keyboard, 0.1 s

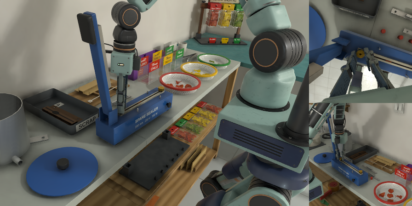R -79 419 725, -3 100 -4, 6 4 100, 23. Base. Camera 1307, 3 49 87, 100 -7 0

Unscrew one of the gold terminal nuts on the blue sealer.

> q4 x4
